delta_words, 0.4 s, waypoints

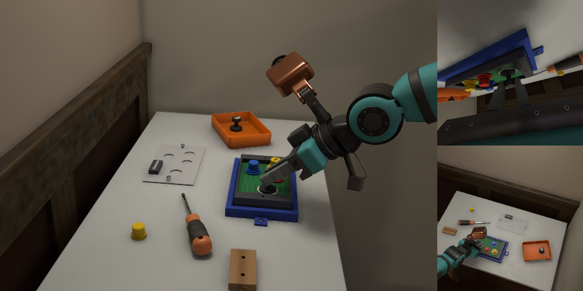R 105 411 766, -68 67 28, -38 0 -93, 21. Camera 470, 1 42 91, 100 -3 0

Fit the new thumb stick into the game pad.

R down 2 tipaway 0 open 14
